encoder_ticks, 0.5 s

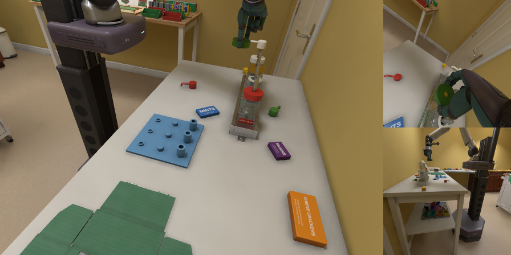R joints 12 36 0 85 40 70 -114, 552 13 1096, 0 0 -100, 9 100 0, 52, tips 15 13 124, 24 80 125, 6 80 126, -10 41 61, -21 40 56. Torso joints 782. Base. Camera 582 -708 1289, -18 76 -63, 96 28 7
2180,2452,2046,3016,2501,2841,746,52,15,13,124,24,80,125,6,80,126,-10,41,61,-21,40,56,782,0,0,2048

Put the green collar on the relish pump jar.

2181,2728,2071,2545,2342,3203,549,37,15,17,124,23,78,125,6,77,125,-10,41,62,-21,40,56,781,0,0,2048
